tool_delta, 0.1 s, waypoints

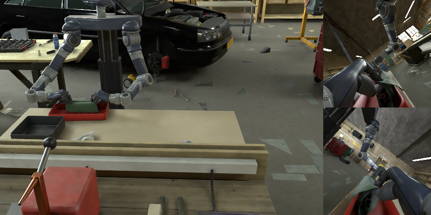R -610 844 1900, 71 70 11, 69 -72 11, 0, tips 14 38 125, 21 50 125, 7 49 125, -10 43 56, -22 42 51. L -459 845 1907, -77 62 17, 60 79 -13, 0, tips 15 -32 124, 24 -44 124, 8 -47 125, -10 -43 56, -22 -41 51. Base. Camera 1744, 0 43 90, 100 1 0

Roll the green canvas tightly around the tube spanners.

R499503497500500500500t503529487i498484493m497488493r500500500l501500500 L499498497500500500500t504465484i493513493m496516489r500500500l501501501 B500500500
